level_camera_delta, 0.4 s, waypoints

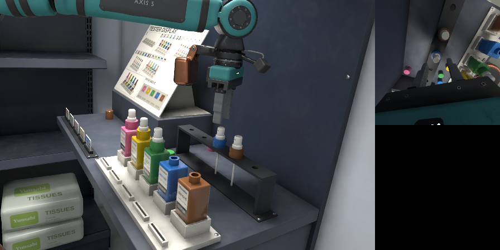R 100 194 695, 0 100 0, -44 0 -90, 46. Camera 1165, 3 31 95, 100 -9 0

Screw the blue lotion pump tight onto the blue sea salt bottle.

R503563502500490499500
